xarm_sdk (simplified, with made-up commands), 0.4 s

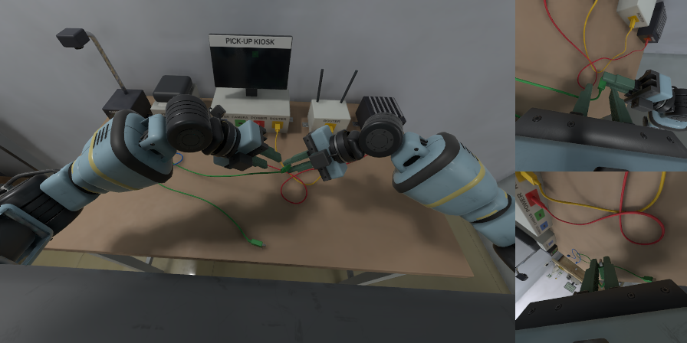R 500 -63 100, 12 71 -69, -60 -50 -63, 11. L 482 -8 141, 23 -66 -71, -1 -73 68, 32. Base. Head 3 55. Camera 187 4 516, 57 3 -82, 5 -100 0
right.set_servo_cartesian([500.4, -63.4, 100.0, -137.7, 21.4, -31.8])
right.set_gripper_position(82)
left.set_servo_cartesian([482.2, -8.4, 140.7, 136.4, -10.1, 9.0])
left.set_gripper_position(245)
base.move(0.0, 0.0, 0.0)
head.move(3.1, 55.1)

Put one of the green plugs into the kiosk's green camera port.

right.set_servo_cartesian([505.3, -66.2, 103.3, -134.9, 22.0, -29.7])
right.set_gripper_position(0)
left.set_servo_cartesian([475.1, -15.5, 141.1, 137.7, -15.1, 3.5])
